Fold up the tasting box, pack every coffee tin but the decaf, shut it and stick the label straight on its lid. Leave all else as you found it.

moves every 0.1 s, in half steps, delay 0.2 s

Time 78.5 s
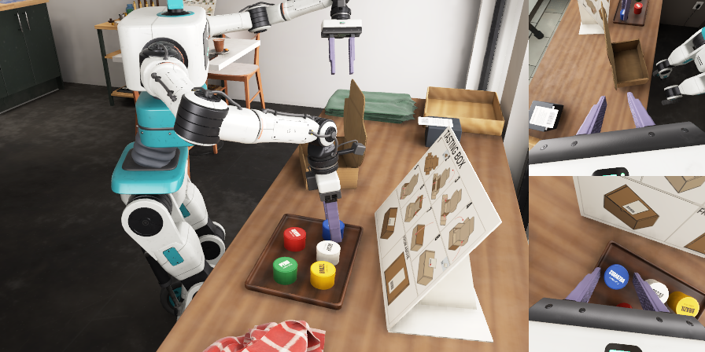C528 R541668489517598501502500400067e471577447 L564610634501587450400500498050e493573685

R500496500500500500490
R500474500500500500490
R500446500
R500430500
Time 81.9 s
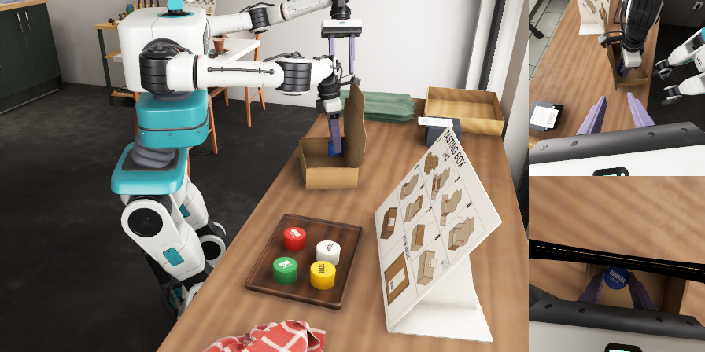C528 R556663592517599500502500400052e516582524 L564609633501587450400500498050e493574684

R500522500
hold
R501500499
hold
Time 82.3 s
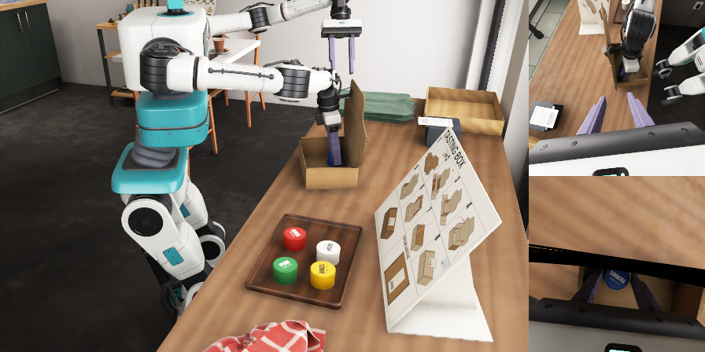C528 R556669592517599500502500400065e516584525 L564610634501587450400500498050e493573684

hold
R500468500
R500432497500500500503
R499408487
R493406471500500500512e505446461
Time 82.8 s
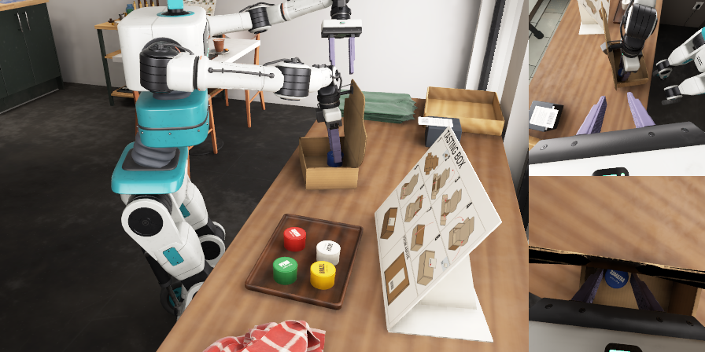C528 R556661592517598500502500400065e516581524 L564609634501587450400500498050e493573684

R487430439e499454428
R478460407e492470399
R468486391e484484390
R461502389
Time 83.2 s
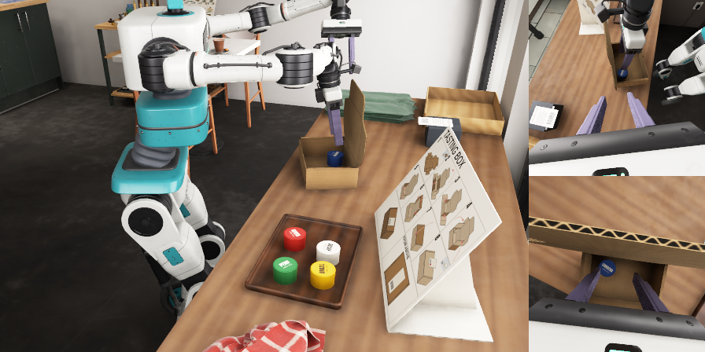C528 R554647582518598501503500400077e517572514 L564609634501587450400500498050e493573684

R460508390
R460510390
R459510389
R457508390e440500401
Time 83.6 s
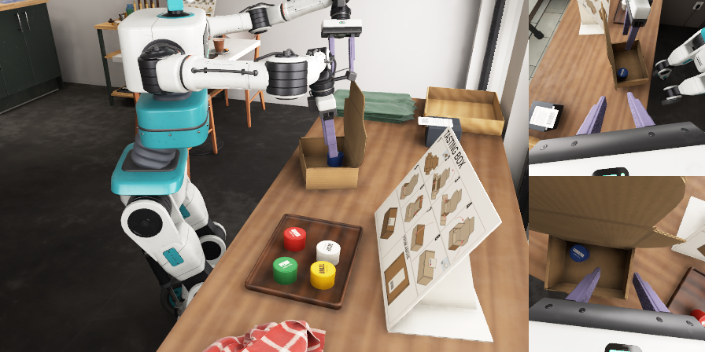C528 R545646555518598501503500400077e509571484 L564609634501587450400500498050e493574684

R459508392e431494406
R460510393
R459508392
R460506390
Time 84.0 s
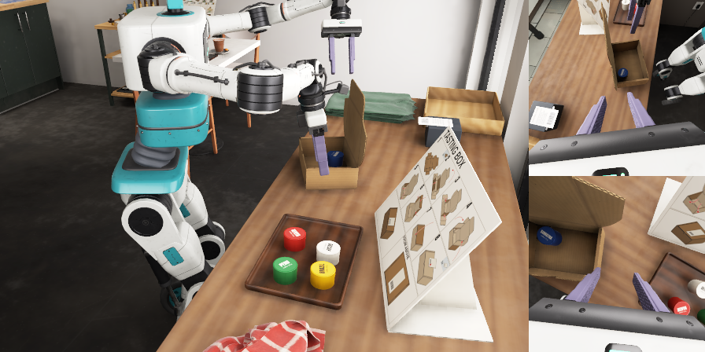C528 R536648531518598501503501400077e493571462 L564610634501587450400500498050e493574684

R460508390
R460508393
R460510393
R463510396
